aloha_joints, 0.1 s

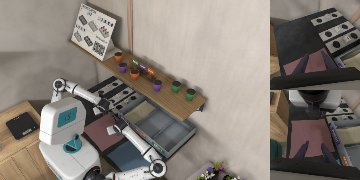R joints 108 41 -76 124 -75 70 21, 365 -4 964, 21 53 -82, 93 -37 0, 56. L joints 138 20 -112 108 -71 100 142, 423 171 963, 27 47 -84, 92 -39 8, 57. Torso joints 195. Base. Camera -229 -747 2153, 55 51 -66, 68 -74 -1
[2.412, 0.347, -1.958, 1.876, -1.232, 1.741, 2.482, 0.45, 1.887, 0.714, -1.322, 2.168, -1.314, 1.227, 0.359, 0.44, 0.195, 0.000, 0.000, 0.000]

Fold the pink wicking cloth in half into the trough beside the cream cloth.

[2.456, 0.285, -2.038, 1.856, -1.119, 1.730, 2.570, 0.47, 1.831, 0.734, -1.306, 2.146, -1.266, 1.224, 0.182, 0.46, 0.195, 0.000, 0.000, 0.000]
